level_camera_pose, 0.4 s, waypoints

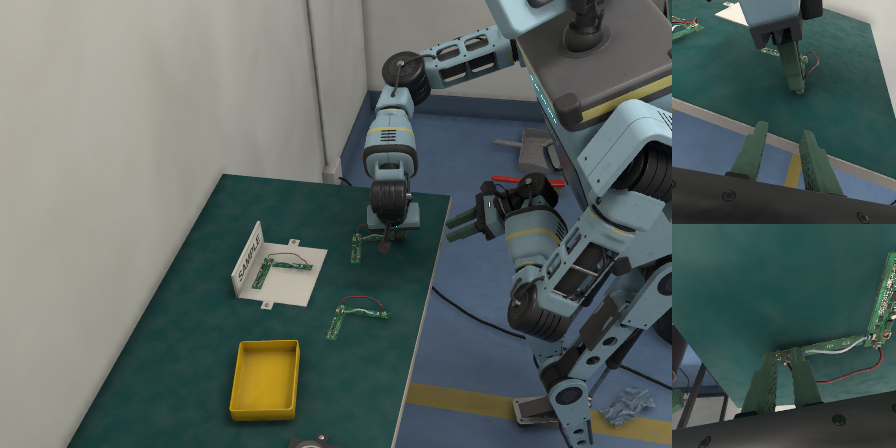R 36 1264 1395, 8 90 43, -100 5 8, 16. L 158 1247 1377, -86 50 7, 8 0 100, 34. Base. Camera 1289, -6 66 75, 100 8 0
R509816599508590543400505508016 L539812594414550507508500600034 B500500500

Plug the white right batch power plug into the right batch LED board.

R508815601506599509400505508016
